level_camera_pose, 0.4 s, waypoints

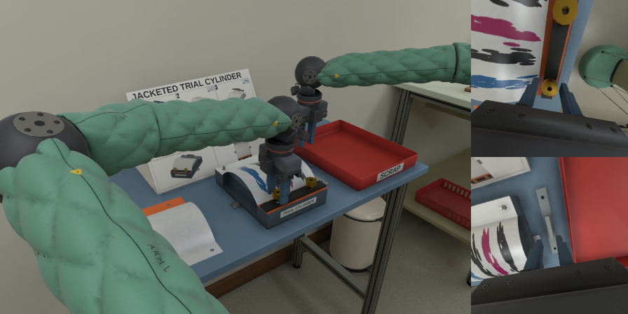R 201 490 961, 0 100 -1, 85 0 53, 26. L 94 515 727, -1 100 0, 49 0 -87, 41. Base. Camera 597, -1 49 87, 100 2 0
R550622490500600499585500553026 L524629432499600500549500413041 B500500500

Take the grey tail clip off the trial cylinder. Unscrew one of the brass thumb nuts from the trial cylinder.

L524629432500600500544500410015
